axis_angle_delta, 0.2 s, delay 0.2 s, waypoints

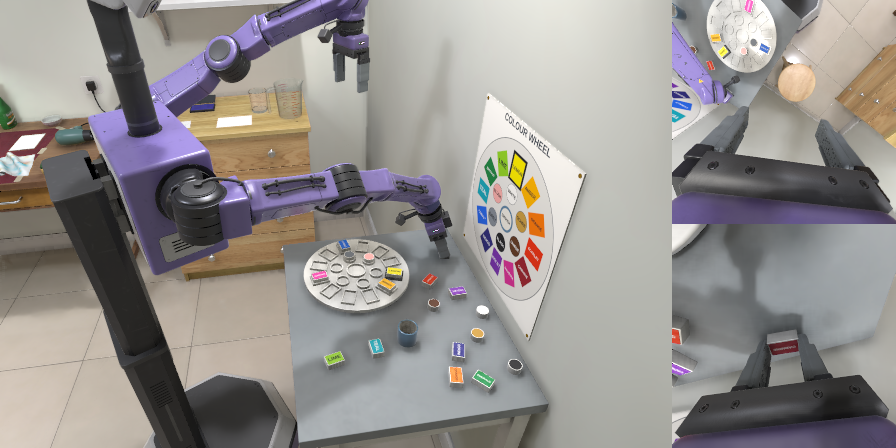R 717 -256 26, 30 -20 -93, 56 83 0, 40. L 587 22 468, 0 0 -100, 0 100 0, 94. Base. Camera -88 -954 864, 43 69 -59, 84 -55 -3

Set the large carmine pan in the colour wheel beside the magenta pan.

right position: -0.4 0.0 1.8; rotation: -0.43 -0.28 0.86 0.1; gripper: 3.7
left position: 0.0 0.0 0.0
base: 0.0 0.0 0.0
